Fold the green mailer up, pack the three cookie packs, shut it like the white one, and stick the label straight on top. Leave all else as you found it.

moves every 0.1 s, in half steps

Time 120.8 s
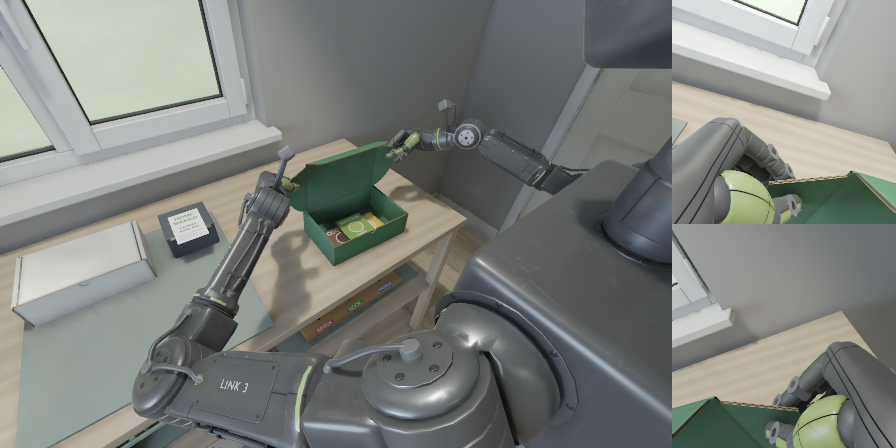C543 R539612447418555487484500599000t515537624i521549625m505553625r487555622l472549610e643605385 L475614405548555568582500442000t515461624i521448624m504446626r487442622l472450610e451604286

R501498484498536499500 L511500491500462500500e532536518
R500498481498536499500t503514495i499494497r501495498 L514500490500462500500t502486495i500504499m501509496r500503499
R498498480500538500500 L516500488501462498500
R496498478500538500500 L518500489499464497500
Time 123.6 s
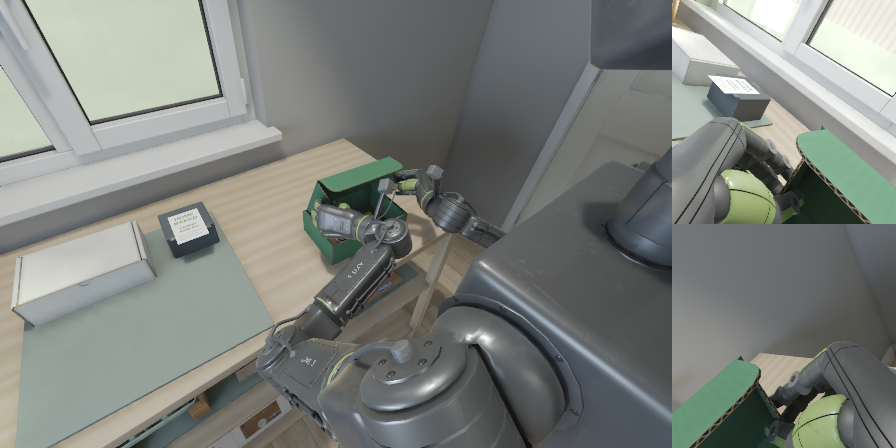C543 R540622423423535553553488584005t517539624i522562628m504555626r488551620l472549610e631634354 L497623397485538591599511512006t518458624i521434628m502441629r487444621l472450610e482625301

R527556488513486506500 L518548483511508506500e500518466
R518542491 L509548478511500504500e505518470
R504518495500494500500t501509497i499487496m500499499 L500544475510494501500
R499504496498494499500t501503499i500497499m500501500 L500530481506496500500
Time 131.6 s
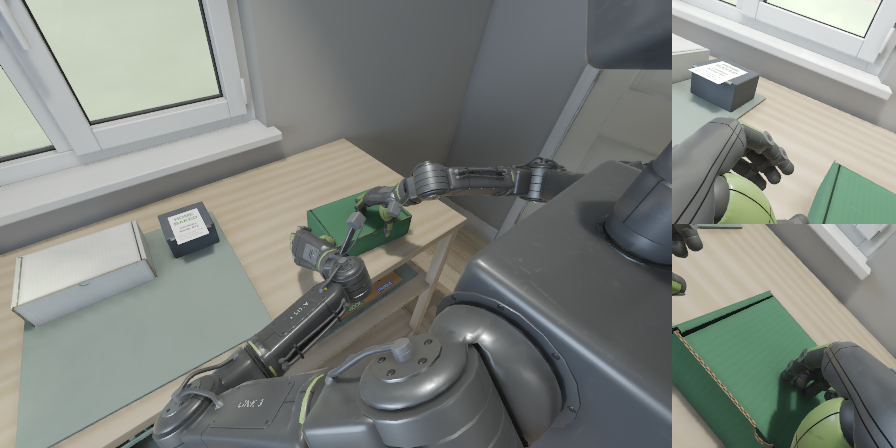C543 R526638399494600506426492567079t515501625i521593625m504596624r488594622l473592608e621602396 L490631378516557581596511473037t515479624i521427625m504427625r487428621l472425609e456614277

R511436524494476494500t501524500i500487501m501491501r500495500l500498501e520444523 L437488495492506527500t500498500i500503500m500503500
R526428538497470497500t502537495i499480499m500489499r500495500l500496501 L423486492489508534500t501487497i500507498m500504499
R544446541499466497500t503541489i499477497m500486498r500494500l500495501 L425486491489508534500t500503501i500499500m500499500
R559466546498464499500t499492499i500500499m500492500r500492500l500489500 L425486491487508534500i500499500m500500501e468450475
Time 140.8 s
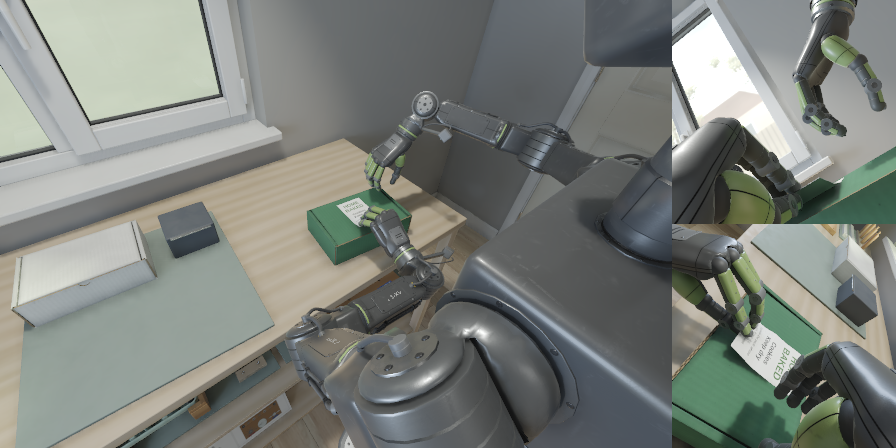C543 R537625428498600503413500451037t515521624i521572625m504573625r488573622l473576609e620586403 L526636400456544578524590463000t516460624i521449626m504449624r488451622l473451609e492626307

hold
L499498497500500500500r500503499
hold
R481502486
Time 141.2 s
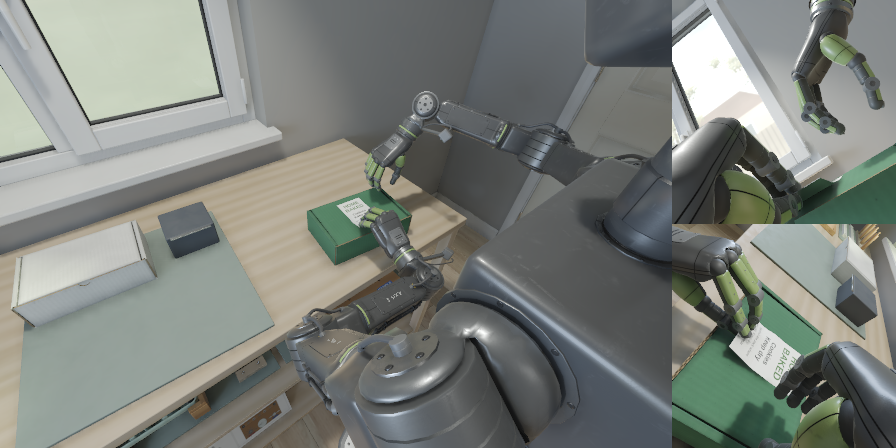C543 R537625428498600503413500451037t515521624i521572625m504573625r488573622l473576609e620586403 L526637400456544578524590463000t516460624i521449626m504449624r487452622l473451609e492626307

R449510463 L499498497500502500500
R423518444
R414520441
R432526451e454512500 L499498497r501503498
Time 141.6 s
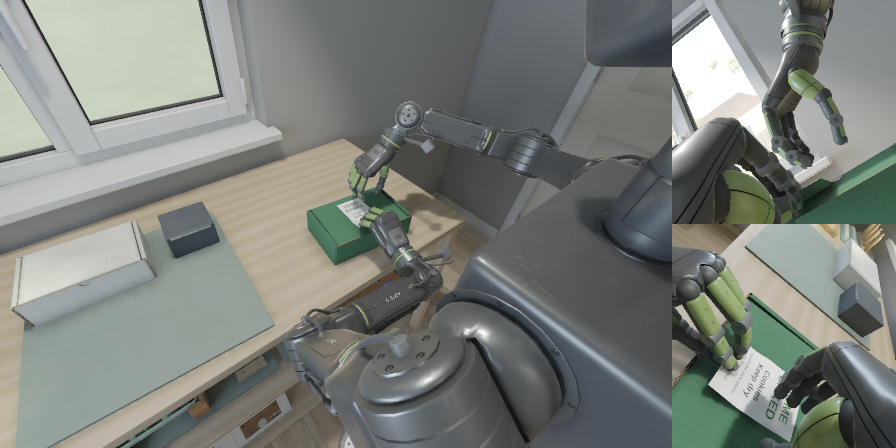C543 R522629419498600503413500451037t515521624i521572625m504573625r488573622l473576609e611589403 L526637399457544579523590463000t516460624i521449626m504449624r487452622l473451609e492625307

R462536469
R486538485 L499498497
R496536492
R499524496 L499494497t501495498i500502499m500502499r500501499
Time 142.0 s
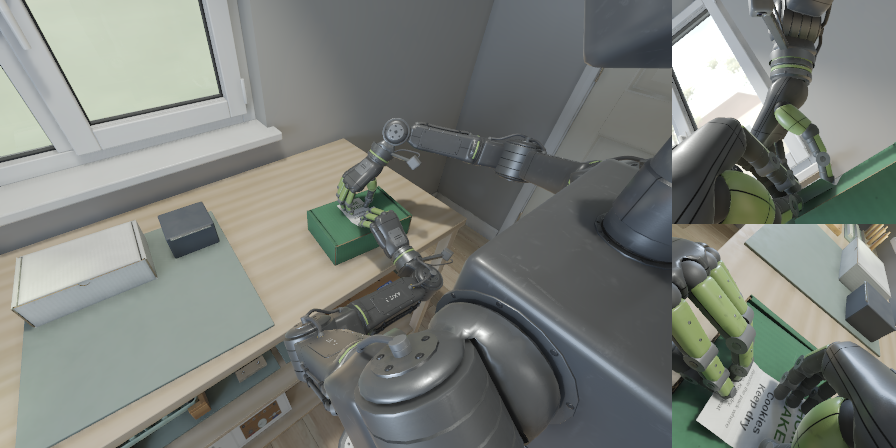C543 R517636415498600503413500451036t515521624i521571625m504572625r488573622l473576609e607592402 L526637400456544579523590463000t516461624i521450625m504449624r487451622l473451609e492626307

L498486499t500499500i500499500m500499500r500501500
L498482499t500501500i500496501m500497501r500499500l500498500
L498482499t500502500i500490503m500494501r500497500l500495500
R503516499t500501500i499502501 L497480501t499508499i500483501m500489501r500482501l499486501
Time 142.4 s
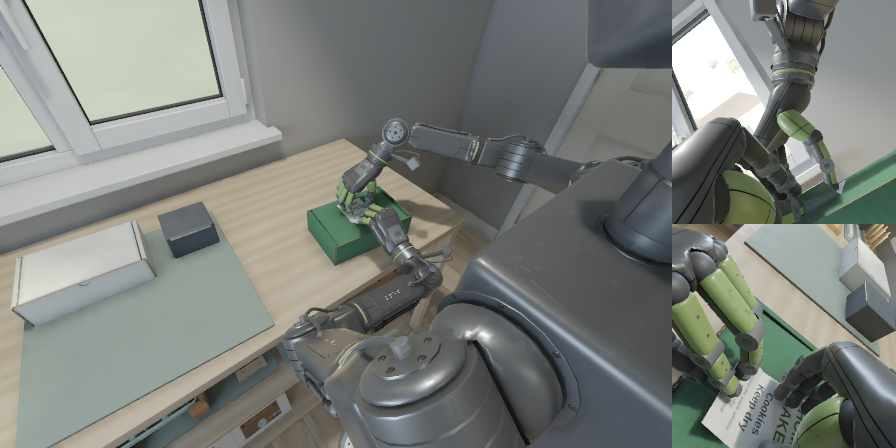C543 R517636414498600504413500451036t515520624i521571625m504572625r488573622l473576609e607592402 L526635400456544579523590463002t517465625i520450626m504447625r487450622l473449609e491625308

Ri499503501 L497478501t499517498i500479500m500486500r500480500l499482501
L502482494t498516497i500486499m500486500r501484500
Rt500502500 L508486482t498512497i500491499r501492499l501492499
Ri500504501 L515488471l501494499
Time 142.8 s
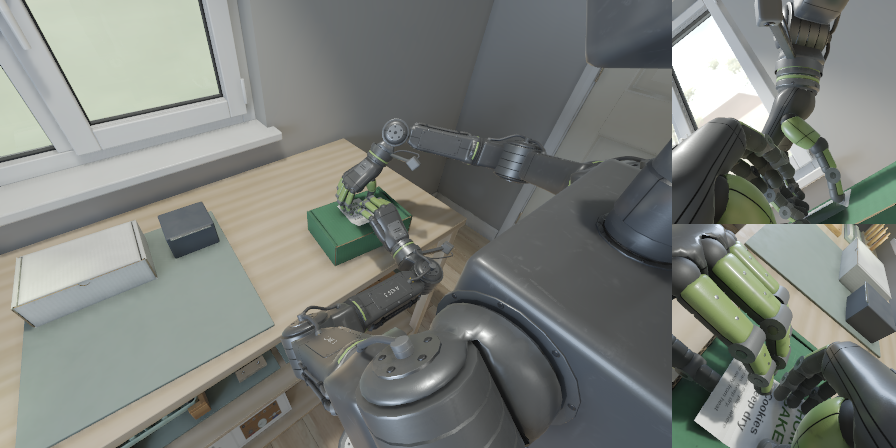C543 R517636414498600503413499451036t517521624i521571625m504572625r488573622l473576609e607592402 L525632400456544578523590463040t516485623i520430626m504431625r488430622l472431610e490625308

L519490466t498501499i500499499
Rt496501500i499504501 L519486460t498498500e495504490
Rt495500500 L509480452t500494501e485502487
Rt495500500 L496480453t501492501
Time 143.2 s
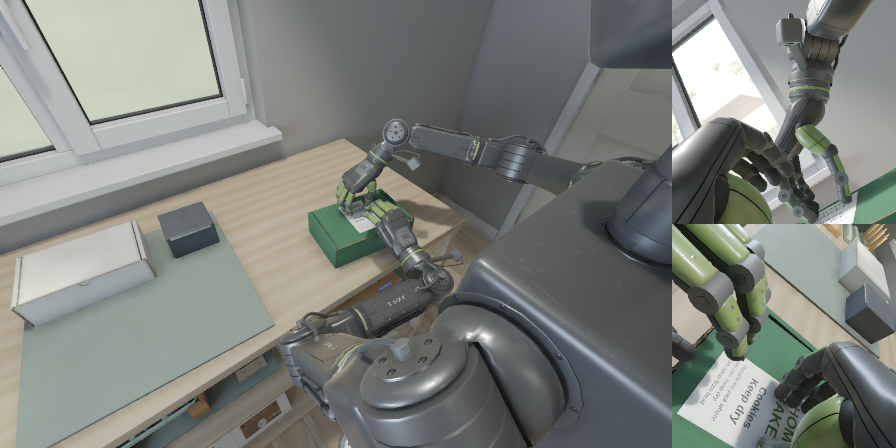C543 R517636414497600503413499451035t517522624i521572625m504572625r488573622l473576609e607592402 L528630393456543579523590463041t514485623i520429625m504430625r488429622l473427609e489626305

Rt495499500 L493478450t501493501
L494482460
L495492482
hold
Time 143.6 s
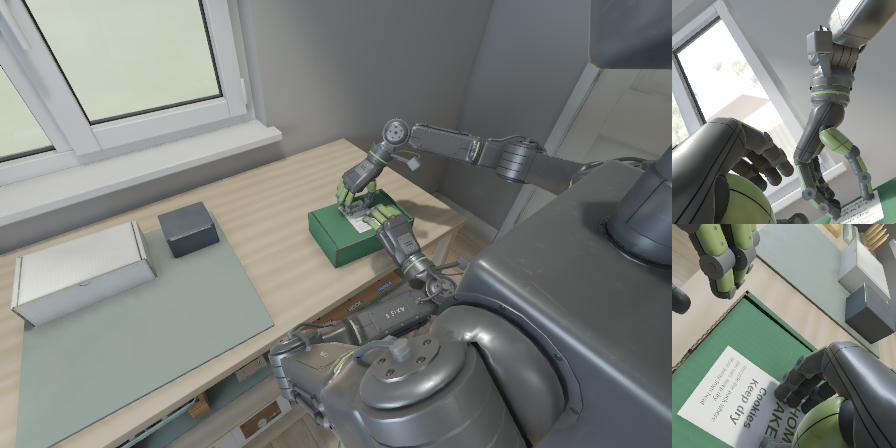C543 R517636414497600503413499451035t515522624i521572625m504572625r488573622l473576609e607592402 L528626384457544579524590463034t515478624i520429625m504430625r488429622l473427609e486627301

Rt497498500i500504500
L500498500
Rt498496500i500506500m500503500r500502500l500502500 L498498499t500503500i501497500m500496500r500496500l500496500
R512500481t498493501i500507500m500504500r500504500l500503500 L474494496491502495500t500515500i501485500m500484500r500486500l500484500
R525478453501504498500i500508501m500504500 L442490492478504489500t500527500i500473500m500477501r500479501l499476497e443480480
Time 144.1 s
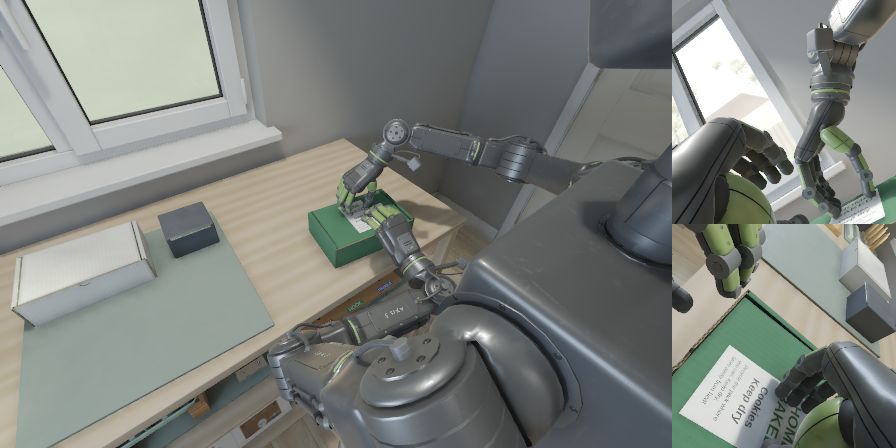C543 R518636413498600503413500451041t513519624i520576625m504575625r488575622l472577609e608592402 L526626384457547578525588460043t515482624i521424625m504424625r488424622l473421610e484626300

R531474434500504500500t500495501 L424484489471504487500t501528499i500473500m500471500r500473501l500476494
R533486429t502500500i500499500 L421482484469504486500t500521499m500478500r500479499l500486494
R527512448t503502500i500496500 L421482484469504486500i500492499r500486499l500492496
R512528476t502500499i500498499m500502500r500502500l500503500 L421482485471504487500i500496499r500494499e430456469
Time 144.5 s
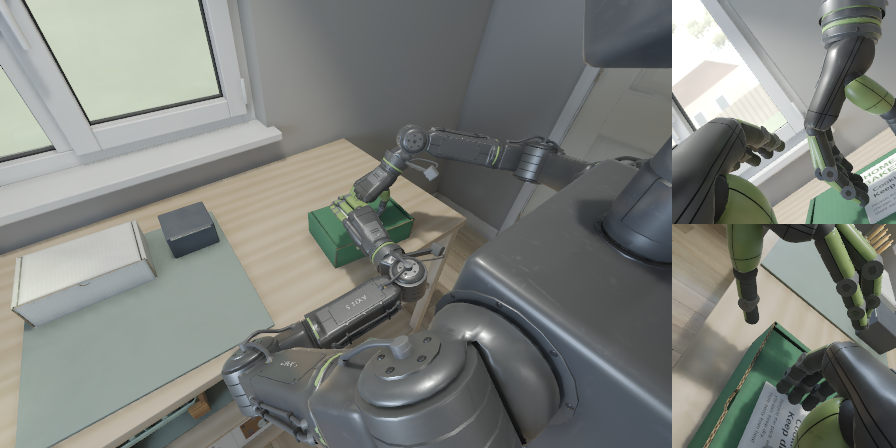C543 R524635400498600504412500453047t514516625i521579626m504577625r488577622l472578609e618593401 L509624381466567566532574441096t515511623i521397625m504395626r488395622l473399604e469620293

R496512505 L421484490469506486500t500501500e432448470
R483474526i500501500 L421486490469504486500e436446469
R472466550t500499500 L420486487469504486500
R464480566 L423486486469504486500
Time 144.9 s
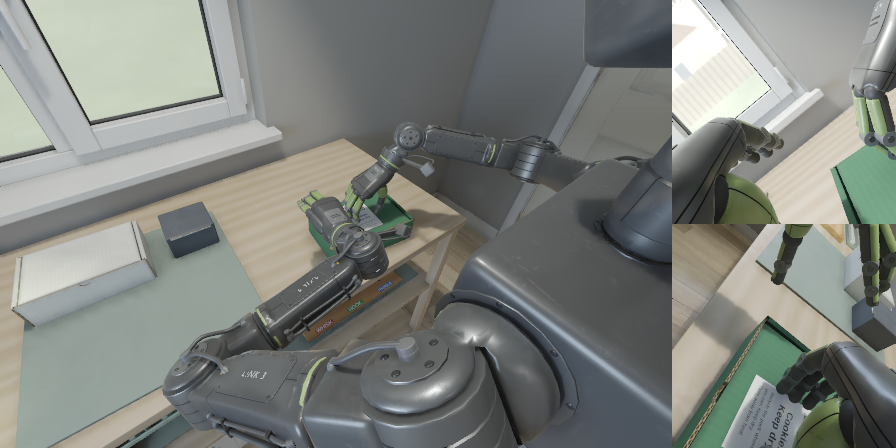C543 R521633406498600503412500453048t515515624i521579625m504578625r488579622l472581609e614592402 L492622379475584549536555424096t515512623i521394624m504394625r488393622l472396602e455608287

R465498564 L422486488469504484500
R472510550 L422486488469504484500
R484520531 L424486489469504486500e461440471
R494526513 L424486489469504486500e467440477
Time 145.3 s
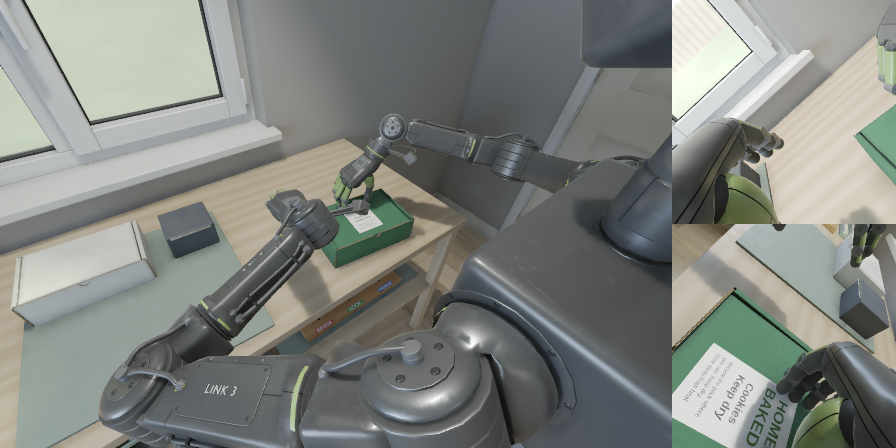C543 R515635417498600503412500453049t515515624i521579625m504578625r488579622l472581609e605592403 L475620376487595528538531413096t515512623i521394624m504394625r488393622l472396602e446596280

R499522502 L446488491478504489500
Ri500501500
hold
Ri500502500
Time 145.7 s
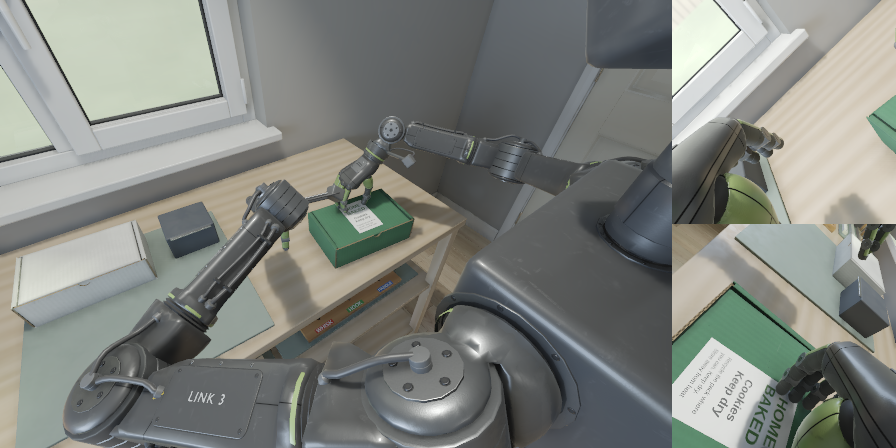C543 R514636417498600503412499453049t515514624i521578625m504578625r488579622l472581609e604592402 L468618374492598519538521410096t515512623i521394624m504394625r488393622l472396602e443591278

hold
hold
R513476500501504498500t500492501i500511501m499510501r500509500l500508500 L501500498
R527442500501508498500t500477500i499527499m499525500r500520500l500518496e531474510
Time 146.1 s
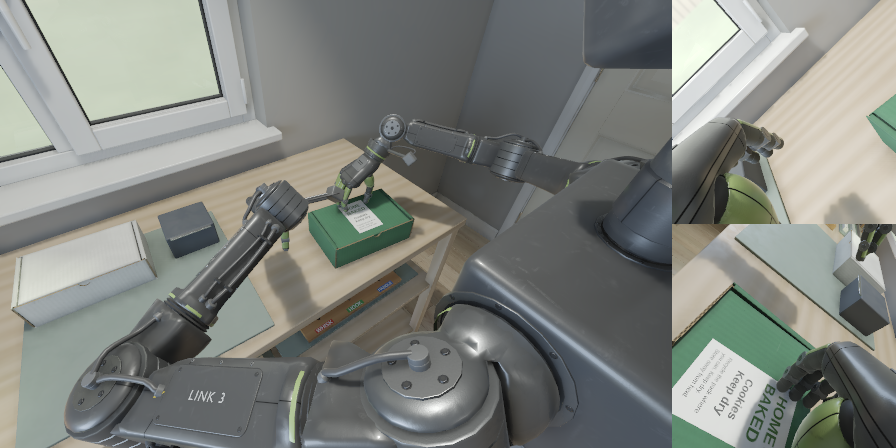C543 R516633418499600503411500454059t515510625i521585626m504584626r488584622l472587609e605592403 L468619374492598519538521410096t515512623i521394624m504394625r488393622l472396602e443591278

R552434508499520502500t500473498i500526498m500528499r500525500l500521493e562468509
R582454513497530501500t500482497i500514498m500518499r500518499l500513494
R598468516498534499500t500493498i500505499r500509499l500507496
R599472519498534499500i500501500
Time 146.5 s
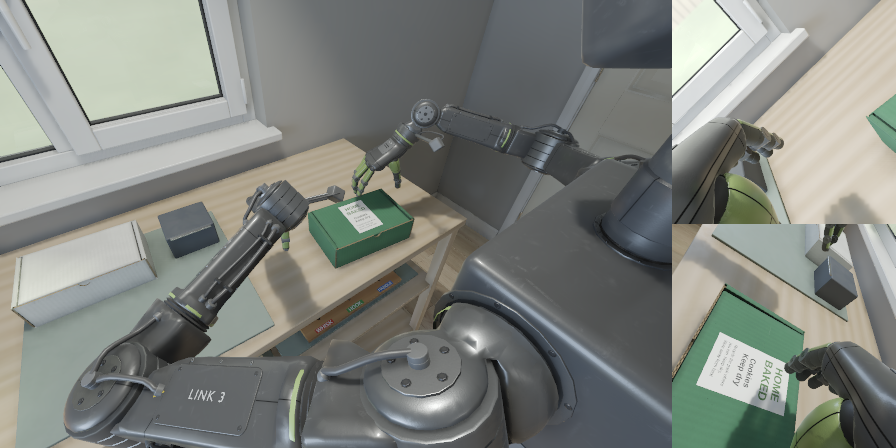C543 R530624421499600503404500471096t515488623i521605624m504607625r488605622l472602604e622586403 L469619374492598519538521410096t515512623i521394624m504394625r488393622l472396602e443591277

R596472520498536499500m500499500
R595472519498536499500r500501500
R595472519498536499500
R597472518498536499500
